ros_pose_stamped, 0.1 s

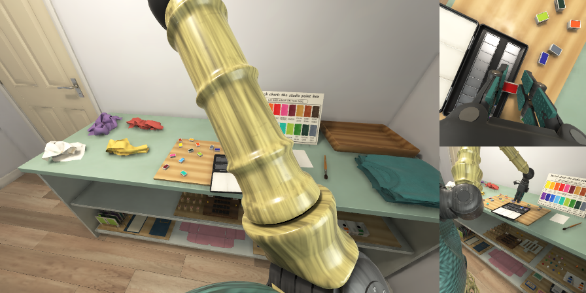R 586 -534 80, 22 27 -94, 81 -59 2, 29. Base. Head -40 36. Camera 117 -56 572, 62 -52 -59, -64 -77 0
pose: {position: {x: 0.5856, y: -0.5342, z: 0.0801}, orientation: {x: -0.877, y: -0.447, z: -0.160, w: 0.070}}
gripper: {position: 0.0287}
base: {forward: 0.0000, left: 0.0000, turn_left: 0.000}
head: {pan: -0.697, tilt: 0.628}

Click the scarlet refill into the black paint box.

pose: {position: {x: 0.5407, y: -0.5142, z: 0.0767}, orientation: {x: -0.894, y: -0.414, z: -0.158, w: 0.068}}
gripper: {position: 0.0178}
